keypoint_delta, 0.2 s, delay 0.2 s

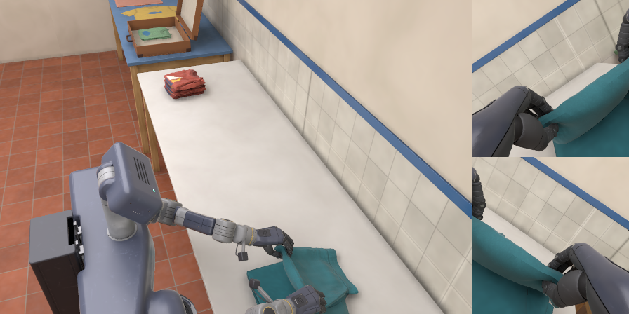R 239 1101 698, 38 87 32, 78 -48 39, 4, tips 17 43 122, 21 62 125, 4 61 125, -13 56 122, -27 58 110. L 179 1102 877, 50 87 -1, -85 48 -19, 3, tips 16 -42 122, 20 -61 125, 4 -61 125, -12 -60 121, -27 -58 109. Base. Camera 1226, 1 62 79, 100 -1 0

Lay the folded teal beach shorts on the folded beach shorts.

R466521489515493506507495502t501518492i499486495m501493497r500500500l500500500 L466521490514492504505495502t501484493i501513496m500506498r500501500l500500500 B500500500
